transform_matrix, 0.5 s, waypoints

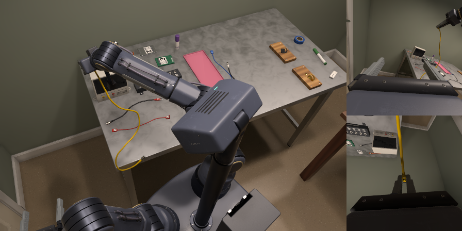R 566 38 440, 73 -2 -68, 3 100 1, 11. L 291 423 248, 89 -45 -7, -42 -86 30, 110. Base. Camera -185 315 1165, 43 -40 -81, -65 -76 3
right matrix: -0.681 0.030 0.731 0.566 0.024 1.000 -0.018 0.038 -0.732 0.005 -0.682 0.440; gripper: 0.011
left matrix: 0.195 -0.416 0.888 0.291 0.234 -0.860 -0.454 0.423 0.953 0.296 -0.071 0.248; gripper: 0.110
base: 0.000 0.000 0.000

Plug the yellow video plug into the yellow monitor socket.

right matrix: -0.682 0.029 0.731 0.578 0.023 1.000 -0.018 -0.007 -0.731 0.004 -0.683 0.472; gripper: 0.000
left matrix: 0.195 -0.416 0.888 0.291 0.234 -0.860 -0.454 0.424 0.953 0.296 -0.070 0.248
